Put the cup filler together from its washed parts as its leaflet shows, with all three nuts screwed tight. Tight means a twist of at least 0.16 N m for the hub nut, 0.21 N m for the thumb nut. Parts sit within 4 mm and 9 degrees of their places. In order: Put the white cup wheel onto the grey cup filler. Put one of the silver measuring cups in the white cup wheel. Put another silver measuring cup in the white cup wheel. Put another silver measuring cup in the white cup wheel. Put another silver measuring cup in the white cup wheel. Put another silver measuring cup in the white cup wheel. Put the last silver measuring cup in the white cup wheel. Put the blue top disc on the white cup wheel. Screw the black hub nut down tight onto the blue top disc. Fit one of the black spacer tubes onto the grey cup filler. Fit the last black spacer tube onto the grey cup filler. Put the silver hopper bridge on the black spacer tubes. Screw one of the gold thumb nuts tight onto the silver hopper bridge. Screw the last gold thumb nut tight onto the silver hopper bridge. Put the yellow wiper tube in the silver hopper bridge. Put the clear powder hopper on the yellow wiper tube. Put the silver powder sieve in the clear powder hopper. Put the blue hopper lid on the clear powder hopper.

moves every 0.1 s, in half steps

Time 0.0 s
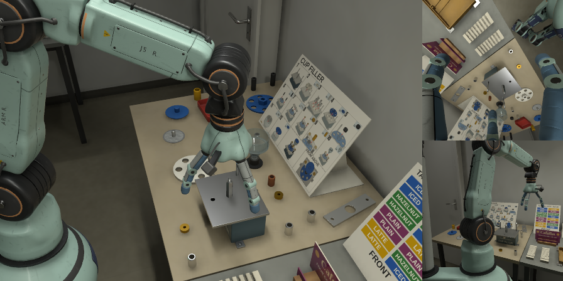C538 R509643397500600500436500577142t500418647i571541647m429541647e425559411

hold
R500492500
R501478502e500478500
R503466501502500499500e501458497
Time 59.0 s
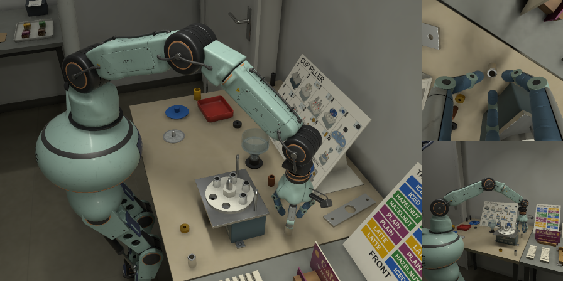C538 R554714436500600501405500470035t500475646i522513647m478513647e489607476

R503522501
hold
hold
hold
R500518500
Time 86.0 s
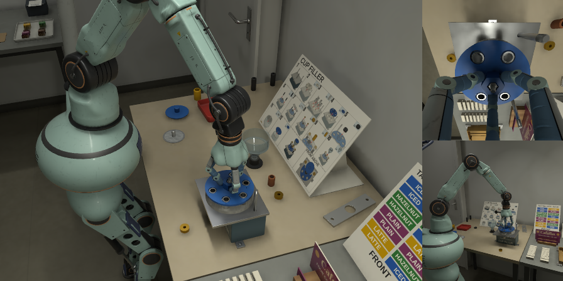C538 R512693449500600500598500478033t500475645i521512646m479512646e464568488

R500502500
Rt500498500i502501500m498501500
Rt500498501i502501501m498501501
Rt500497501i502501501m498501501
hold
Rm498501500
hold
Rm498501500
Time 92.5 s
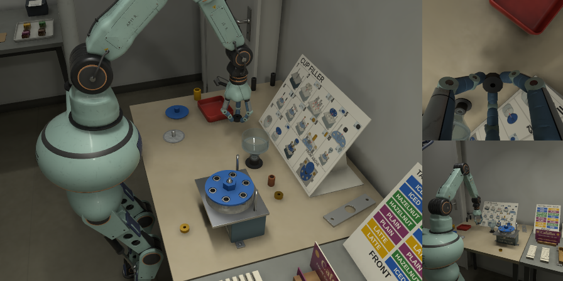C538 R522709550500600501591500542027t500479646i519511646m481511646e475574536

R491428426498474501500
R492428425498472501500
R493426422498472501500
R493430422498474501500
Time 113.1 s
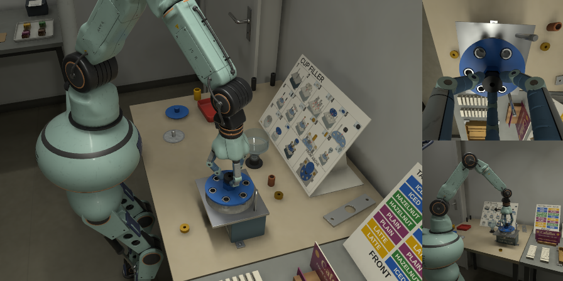C538 R513687449500600500596500471028t500477646i519510646m481510645e462566490

R500496500502614499500
R500496500500612500500i483493491
R502496499500612500500
R502496499500610500500
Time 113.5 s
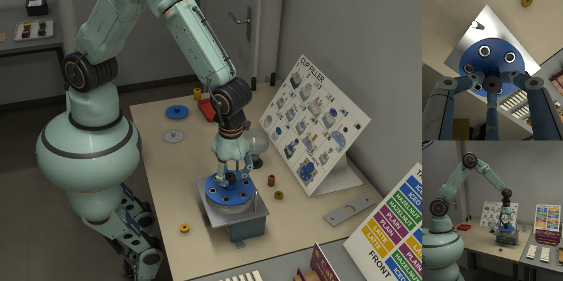C538 R513687449500600500542500409028t500477646i518510646m481509645e462566489

R500496500500612500500
R502496499500610500500
R502496499500610500500
R502496499500612500500
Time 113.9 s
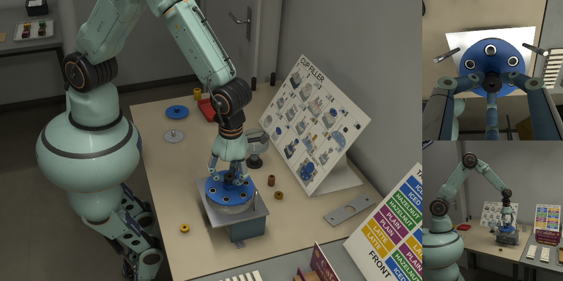C538 R513688449500600500461500408028t500477646i518511645m480510646e462566489

R502496499500612500500
R502496499500612500500i485491492m517492492
R502496499500610500500
R502496499500612500500
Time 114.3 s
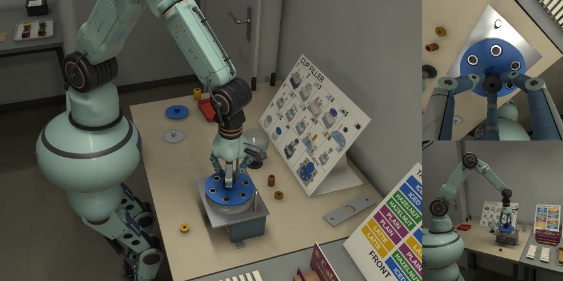C538 R512688449500600501406500467028t500478645i518511646m480510646e462566489

R502496499500612500500t500509496i489493494m513493494
R502496499500612500500t500503499i496497498m504497498
R502496499500604500500t500499500i501500500m499500500
R502496499500566500500t500496500i502501500m497501500
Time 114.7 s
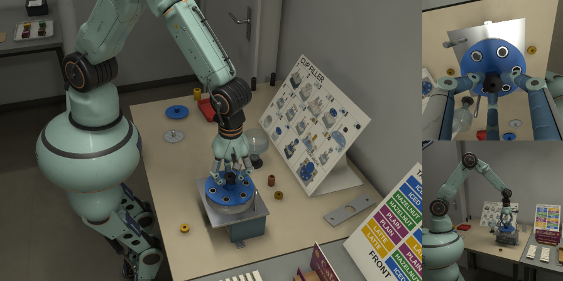C538 R513687449500600501409500542031t500477646i520512646m479512646e462566489

Rt500495500i503502500m496501500
hold
hold
Rt500499500i502501500m499501500
Rt500498501i503501500m499501500
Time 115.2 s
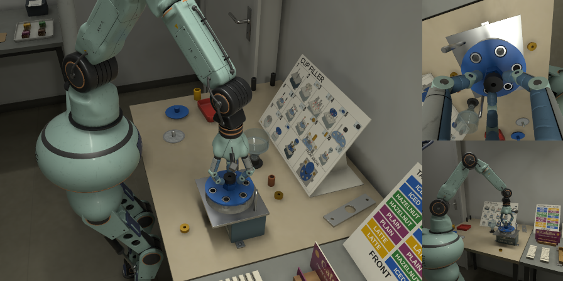C538 R513687449500600500411500546039t500473646i523514646m476513646e462566489

R498502501m499502500
hold
Rt500499500
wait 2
R500502500
R500502500500494500500
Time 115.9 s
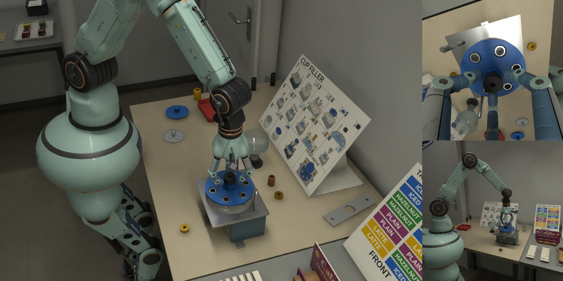C538 R513687449500600501411500546043t500471646i525515646m475515646e462566489

R500502500500454500500
R500500500497412499500
R500500500497392499500
R500500500500390500500
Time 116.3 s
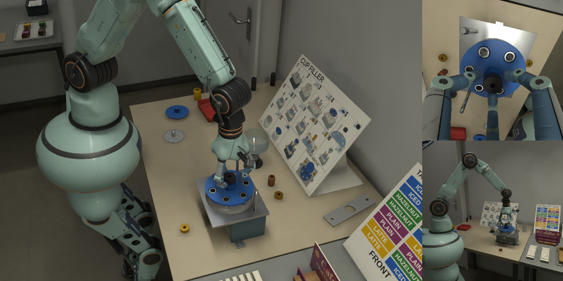C538 R513688449500600500400500493043t500471646i525515646m475515646e462566490

R500500500500390500500
R500500500500390500500
R500500500500388500500
R500500500500390500500
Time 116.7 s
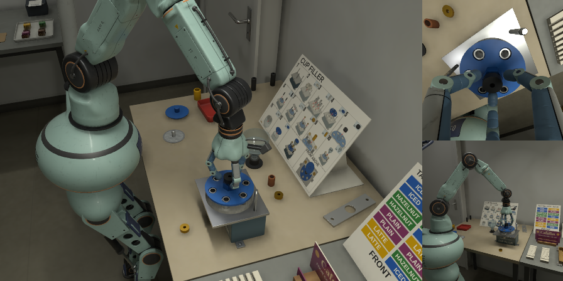C538 R513688449500600500438500421043t500471646i525515646m475515646e462566490

R500500500500390500500
R500500500500390500500
R500500500499388498500
R500500500499390498500
